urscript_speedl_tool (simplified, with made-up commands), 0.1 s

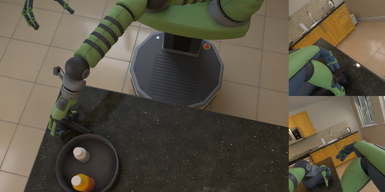R -320 801 607, 45 49 -74, -74 -27 -62, 118, tips 15 -28 141, 23 110 144, 6 110 144. L -297 1008 297, -3 99 -13, 52 12 84, 73, tips 15 3 144, 23 -85 144, 6 -85 144. Camera 1033, -1 93 37, 100 1 0

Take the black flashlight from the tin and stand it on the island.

right: speedl(in_tool([0.000, 0.000, 0.000, 0.00, 0.00, 0.00]), a=5)
right: rq_move(0)
right: set_thumb([0.000, 0.000, 0.000])
right: set_index([0.000, 0.000, 0.000])
right: set_middle([0.000, 0.000, 0.000])
left: speedl(in_tool([0.000, 0.000, 0.000, 0.00, 0.00, 0.00]), a=5)
left: rq_move(102)
left: set_thumb([0.000, -0.017, 0.000])
left: set_index([-0.007, 0.011, 0.000])
left: set_middle([0.000, 0.015, 0.000])
